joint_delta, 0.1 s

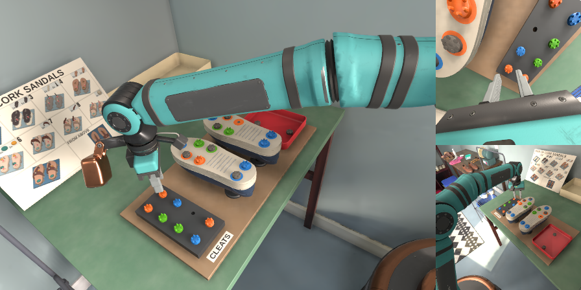R joints -33 24 81 0 75 -24, 756 448 82, 0 0 -100, -84 55 0, 32. Camera 280 603 610, 59 -44 -67, -67 -74 -10

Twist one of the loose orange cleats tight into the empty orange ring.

R499505516502478500500
